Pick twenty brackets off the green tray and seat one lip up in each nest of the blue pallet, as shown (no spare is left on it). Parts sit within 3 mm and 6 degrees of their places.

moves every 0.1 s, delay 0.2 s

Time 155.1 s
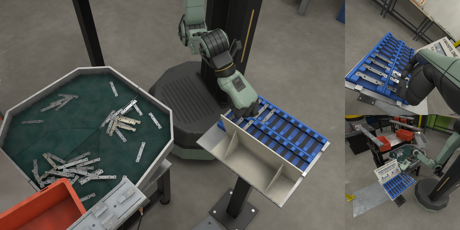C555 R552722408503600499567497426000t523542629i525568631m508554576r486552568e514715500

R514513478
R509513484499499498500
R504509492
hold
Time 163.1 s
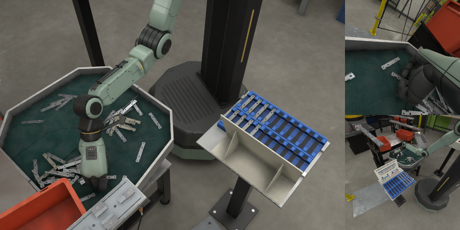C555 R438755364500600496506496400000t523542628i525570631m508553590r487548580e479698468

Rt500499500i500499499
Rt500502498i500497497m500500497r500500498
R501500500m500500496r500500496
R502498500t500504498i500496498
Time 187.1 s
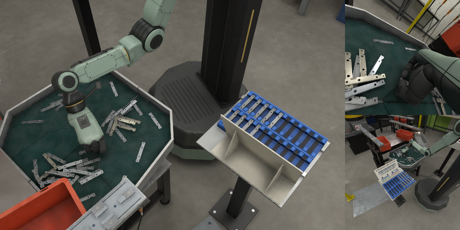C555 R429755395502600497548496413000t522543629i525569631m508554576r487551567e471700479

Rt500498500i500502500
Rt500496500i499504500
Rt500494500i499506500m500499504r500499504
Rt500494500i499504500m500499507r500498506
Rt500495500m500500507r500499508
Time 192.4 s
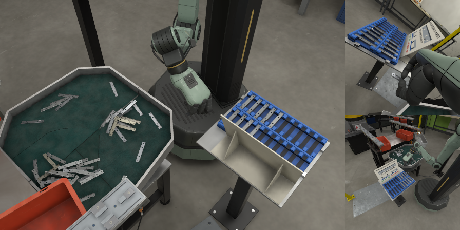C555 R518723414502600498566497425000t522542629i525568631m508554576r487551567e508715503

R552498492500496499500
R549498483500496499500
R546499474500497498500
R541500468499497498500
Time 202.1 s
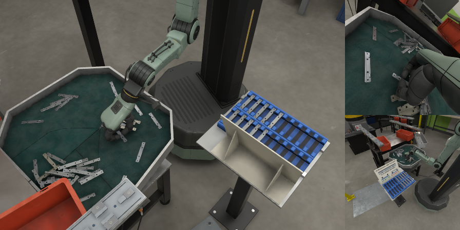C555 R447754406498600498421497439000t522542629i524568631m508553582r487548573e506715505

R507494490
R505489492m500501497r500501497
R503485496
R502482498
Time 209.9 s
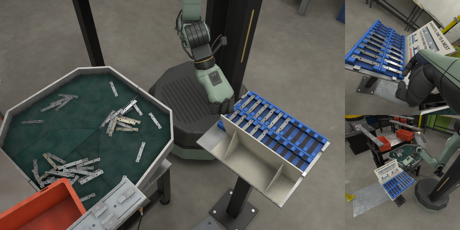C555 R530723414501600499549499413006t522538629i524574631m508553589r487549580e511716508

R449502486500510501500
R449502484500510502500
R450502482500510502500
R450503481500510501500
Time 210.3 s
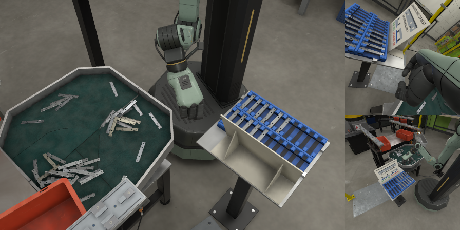C555 R507724410501600500536499407006t522538629i524574631m508553589r487549580e508715504

R450503481500510501500
R450503481500510501500
R451504481500509501500
R451505481500509501500
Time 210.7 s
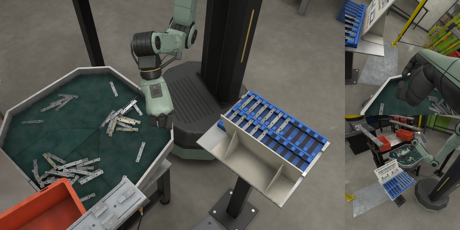C555 R485725401501600500522500402006t522538629i524574631m508553589r487549580e502714496

R451506480499510501500
R451508480499510501500
R451509481499509501500
R451509481499509501500
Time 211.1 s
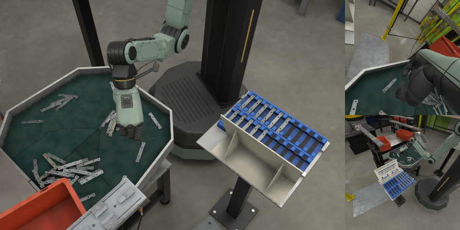C555 R461728391501600500506500400006t522538629i524574631m508553589r487549580e492709485

R451510481500509501500
R451512481500508501500
R452512482499508502500
R453511482499508502500
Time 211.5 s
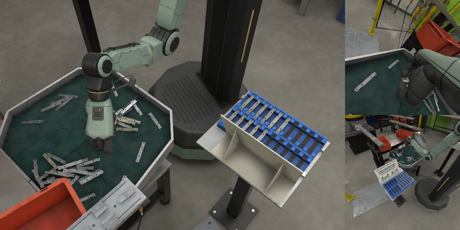C555 R442732384501600501494501400006t522538629i524574631m508553589r487549580e484705479

R456510483499507501500
R462509485499505501500
R467508487499504501500
R473506490
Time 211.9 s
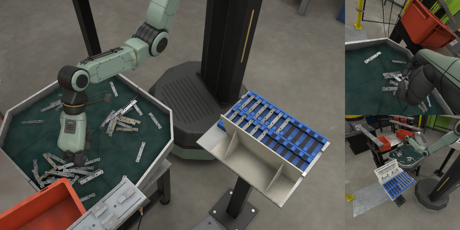C555 R422737376501600501483501401006t522538629i524574631m508553589r487549580e474698471

R479505493
R488503496
hold
hold
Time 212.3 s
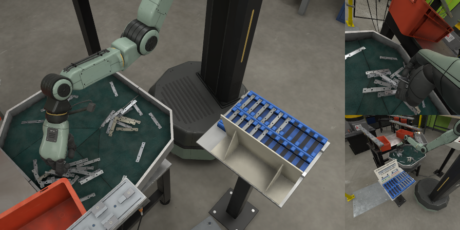C555 R409740371501600501480501402006t522538629i524574631m508553589r487549580e466691466

hold
R508507497499500501500
R516513495498500501500
R520517495
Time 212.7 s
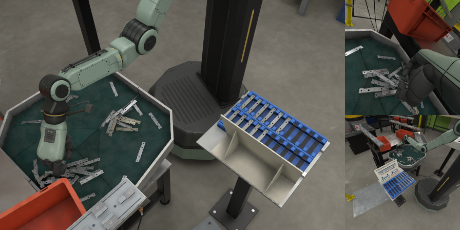C555 R409740370500600500480500402006t522538629i524574631m508553589r487549580e467691466

R518517496499500500500
R514517497498500500500
R509516498
R504514500
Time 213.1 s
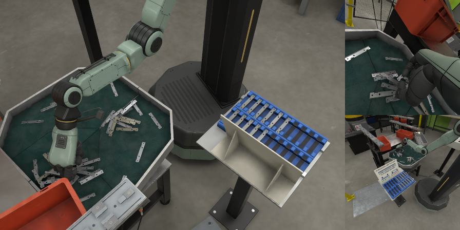C555 R416747369500600498480498402006t522538629i524574631m508553589r487549580e471694467

R501510500
R500505500
hold
hold
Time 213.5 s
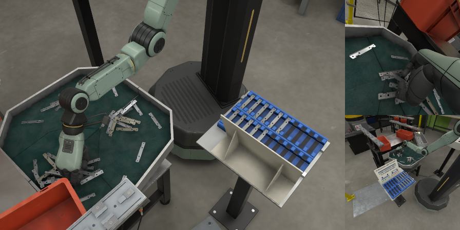C555 R419753368500600497480497402006t522538629i524574631m508553589r487549580e473696468

R500500500t500501500i500498500
Rt500505500i501494500
hold
Ri501494500
Rt500503500i501494500
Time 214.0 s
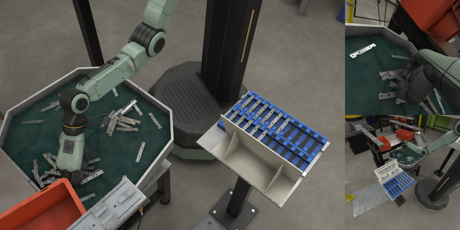C555 R419753368500600497480497402001t522541629i524571631m508553589r487549580e473696468

Rt500499499i500498499
Rt500501498i500498498m500500499r500500498
Rt500503497i500498497m500500496r500500496
R500500500t501505498i501496498
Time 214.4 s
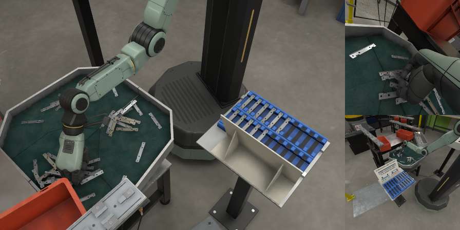C555 R419753368500600497480497402000t522542629i525567631m508553589r487549579e473696468

R500496500m500500496r500500496
R500492500m500500496r500500497
R500489500r500501497
R500486500
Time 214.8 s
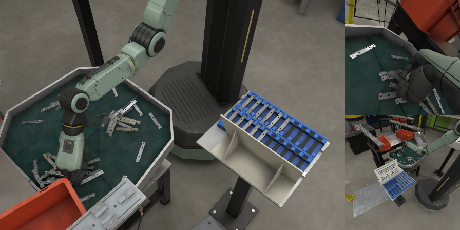C555 R419752368500600497480497402000t522542628i525567631m508553585r487549575e473696468

R500481500
R500478500
R500486500
hold
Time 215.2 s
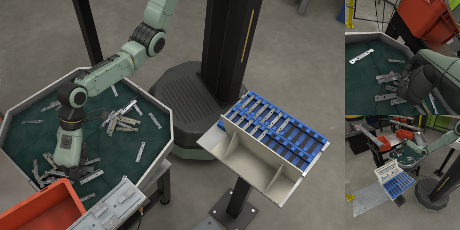C555 R419744368499600497480497402000t522543628i525567631m508553582r487550573e473696468

hold
R512496505500499500500
R525491512
R535489517500497500500
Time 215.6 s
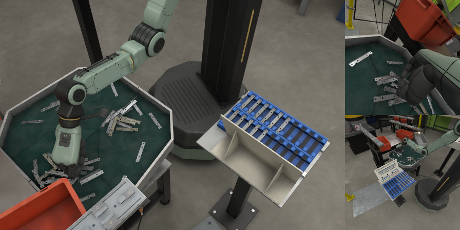C555 R419743368500600497480497402000t522543628i525567631m508553582r487550573e473695468

R540488519500494500500
R543487520500492500500
R545486521501491499500
R546486522501491499500
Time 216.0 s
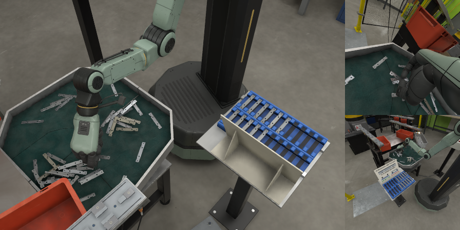C555 R435737376499600496486496401000t522543628i525567631m508553582r487550573e482703476

R547487522501491499500
R547488522501490499500
R547488522501490499500
R547489522501490499500
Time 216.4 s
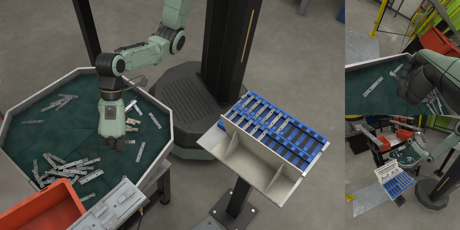C555 R455731386499600496500496400000t523543628i525567631m508553582r487550573e491709485

R547491522501489499500
R547493522501489499500
R547494522501489499500
R548495522501489499500
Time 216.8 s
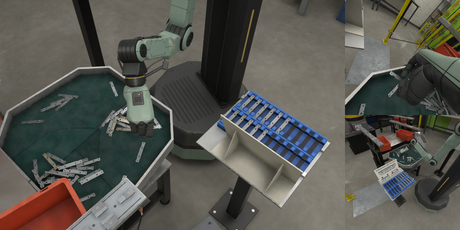C555 R476726396499600496515496401000t523543628i525567631m508553582r487550573e499713493

R548497522501489499500
R548498523501489499500
R548498522500489498500
R549498520500488498500
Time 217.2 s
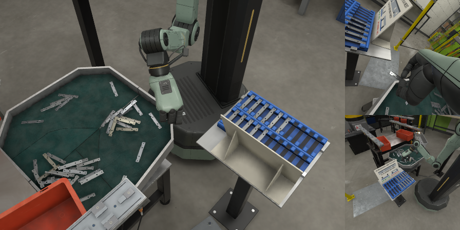C555 R500724408500600496533497406000t523543628i525567631m508553582r487550573e507715505

R550498518501488499500
R551497513501489499500
R552498508501490499500
R552498501500490499500
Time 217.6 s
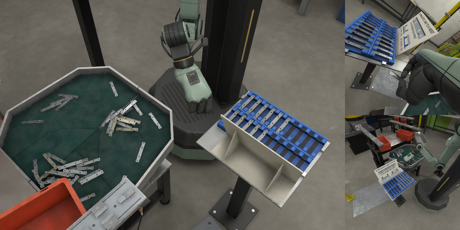C555 R519723415501600497547497412000t523543628i525567631m508553582r487550573e510716510

R551498493500490499500
R550499483500490499500
R547500475500490498500
R542500469500491498500
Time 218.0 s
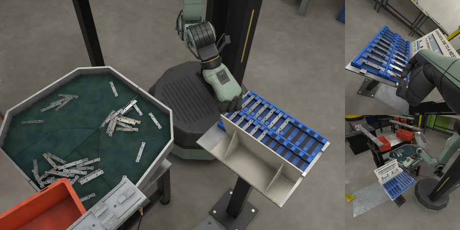C555 R541722414501600497560497420000t523543628i525567631m508553582r487550573e512716508

R539499465500492499500
R536499464499492499500
R533501465499493499500
R526506469499495499500
